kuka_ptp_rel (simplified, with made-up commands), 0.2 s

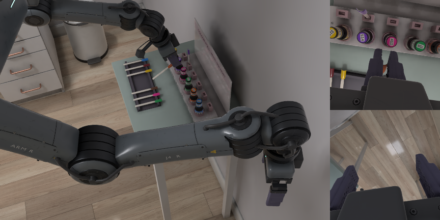R joints 41 -4 -5 62 2 -103 5, 640 -178 356, 0 0 -100, 0 -100 0, 94. L joints -16 16 10 92 -22 -58 37, 384 409 127, 30 13 -94, 34 -94 -2, 12. Torso joints 786. Base. Camera 492 -605 1162, -10 60 -79, 100 7 -7

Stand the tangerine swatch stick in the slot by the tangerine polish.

L: PTP_REL {A1 -1.38, A2 2.59, A3 -6.83, A4 3.97, A5 11.82, A6 4.43, A7 -1.83}
L: GRIP(8.9)
